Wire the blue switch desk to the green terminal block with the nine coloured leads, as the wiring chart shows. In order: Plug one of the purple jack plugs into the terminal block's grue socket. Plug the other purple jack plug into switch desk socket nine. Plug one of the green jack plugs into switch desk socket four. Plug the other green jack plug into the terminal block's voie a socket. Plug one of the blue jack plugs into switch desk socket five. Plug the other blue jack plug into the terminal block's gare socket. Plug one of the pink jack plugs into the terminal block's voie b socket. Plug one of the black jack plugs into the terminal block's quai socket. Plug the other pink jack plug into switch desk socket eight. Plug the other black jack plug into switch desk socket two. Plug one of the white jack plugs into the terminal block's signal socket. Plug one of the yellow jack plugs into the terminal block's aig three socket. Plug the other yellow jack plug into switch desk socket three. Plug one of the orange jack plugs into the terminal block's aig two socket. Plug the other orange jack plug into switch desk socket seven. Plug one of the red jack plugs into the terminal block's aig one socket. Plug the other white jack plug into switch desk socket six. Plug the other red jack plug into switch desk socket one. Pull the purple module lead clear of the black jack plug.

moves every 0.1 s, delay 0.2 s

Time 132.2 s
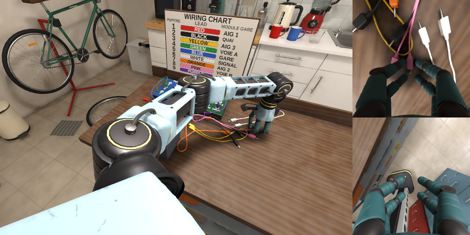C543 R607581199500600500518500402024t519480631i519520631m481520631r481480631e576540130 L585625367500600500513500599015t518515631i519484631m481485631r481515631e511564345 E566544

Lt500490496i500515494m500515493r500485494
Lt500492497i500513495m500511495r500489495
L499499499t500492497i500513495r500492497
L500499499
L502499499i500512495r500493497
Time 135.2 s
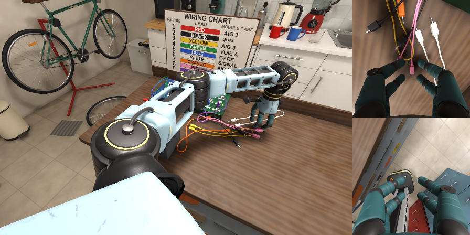C543 R607581199500600500518500402024t519480631i519520631m481520631r481480631e576540130 L584616368500600500513500599024t518520631i519480631m481480631r481520631e511561346 E566544

L498506500500498500500
L497514501500497500500
L497519501500496500500
L497519501
L498517500
L498514500t500494500i500504500m500505500r500495500
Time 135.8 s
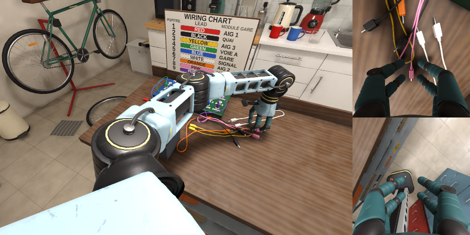C543 R607581199500600500518500402024t519480631i519520631m481520631r481480631e576540130 L584621368500600500510500600024t518520631i519480631m481480631r481520631e511562346 E566544

L499510500
L499506500t500494500i500504500m500505500r500495500
Lt500494500i500504500m500505500r500495500
Lt500494500i500504500m500505500r500495500
Lt500494499i500504500m500505500r500495500
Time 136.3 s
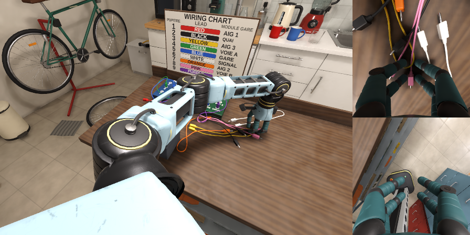C543 R607581199500600500518500402024t519480631i519520631m481520631r481480631e576540130 L584626368500600500509500600015t518514631i519483631m481484631r481516631e511564345 E566544

L499501499t500494500i500504501m500501500r500499500
L499501499500499500500t500494500i500504501r500501500
L499502499t500495500i500505500
L499503499t500494499i500506499
Li500507499
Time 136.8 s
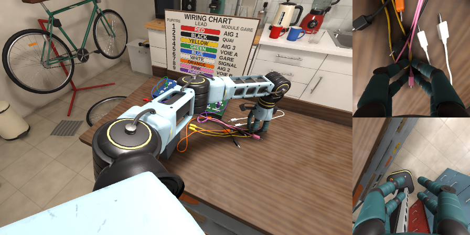C543 R607581199500600500518500402024t519480631i519520631m481520631r481480631e576540130 L584626369500600500509500600001t518506632i519488632m481487632r481514632e511564345 E566544

L499504499t500497499i500503499m500502500r500498500
Lt500488494i500517492m500516493r500484493
L499504500500500499500t500479487i500530482m500529484r500471484
L499503500500500498500t500473482i500538473m500536475r500464476
L499501500m500535476
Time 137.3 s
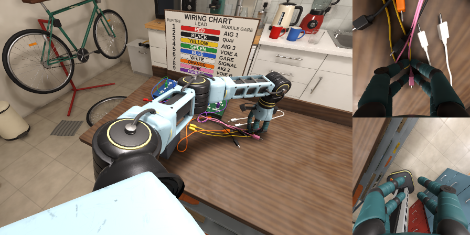C543 R607581199500600500518500402024t519480631i519520631m481520631r481480631e577540130 L584626369499600500508500600000t518505632i519489632m481488631r481513631e511564345 E566544

L499497500i500537474
L498485500500501500500t500475484
L497469501500503502500
L492450504501510505500
L485437508502519509500
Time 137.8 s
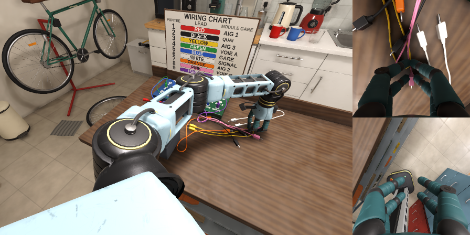C543 R607581199500600500518500402024t519480631i519520631m481520631r481480631e576540130 L583623368500600500509500600000t518503631i519491631m481490631r481511631e510564345 E566544

L476434513503528513500i500535475
L468438517505534515500
L460448520507538516500
L455458522509541516500
L452469523511542516500
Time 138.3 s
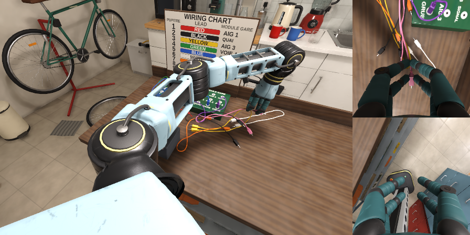C543 R607581199500600500518500402024t519480631i519520631m481520631r481480631e576540130 L575599374487599507542499591000t519503631i519491631m481490631r481511631e509554347 E566544

L451478524513542515500
L453486527515542513500
L457491532517543511500
L467496539518543508500
L479498546518542506500
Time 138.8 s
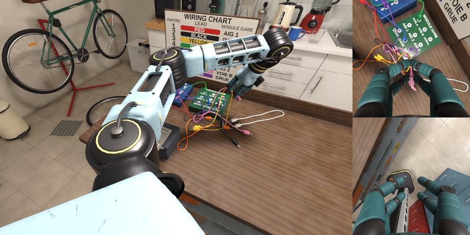C543 R607581199500600500518500402024t519480631i519520631m481520631r481480631e576540130 L556588385481591536587499550000t519503631i519491631m481490631r481511631e494549352 E566544

L493501551518542504500
L505501554519542501500
L513504557519541498500
L517507558518540496500
L511515558517538494500
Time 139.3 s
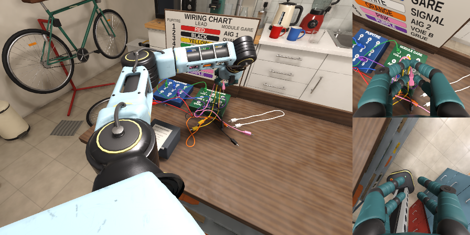C543 R607581199500600500518500402024t519480631i519520631m481520631r481480631e577540130 L551588404503579561600500496000t519503631i519492631m481490631r481511631e475550354 E566544

L503525554515534493500
L491534541511526494500
L485539526508517495500
L487536513
L492530505
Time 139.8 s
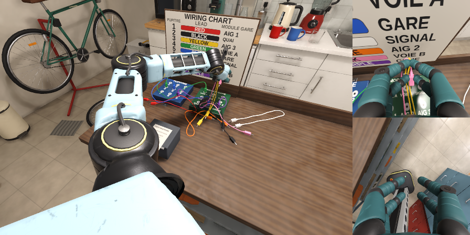C543 R607581199500600500518500402024t519480631i519520631m481520631r481480631e577540130 L555597428543563565583501444000t518502631i519492631m481490631r481511631e467553353 E566544

L497520502
L499512501
hold
L499501500
hold
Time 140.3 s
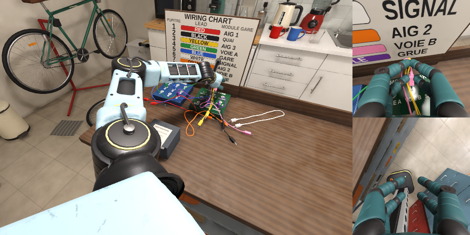C543 R607581199500600500518500402024t519480631i519520631m481520631r481480631e577540130 L553607430547560564580500440000t518502631i519492631m481490631r481511631e465554352 E566544

hold
hold
L500500499
hold
L500502498
L499503498
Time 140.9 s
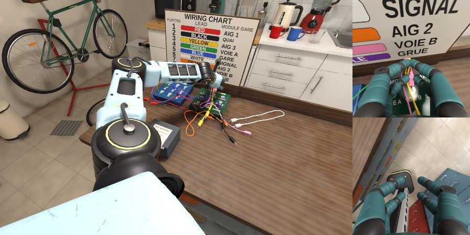C543 R607581199500600500518500402024t519480631i519520631m481520631r481480631e577540130 L553607430547560564580500441000t518502631i519492631m481490631r481511631e466554352 E566544

L499504498
L498503498
L498503497
L497502496
L496501494
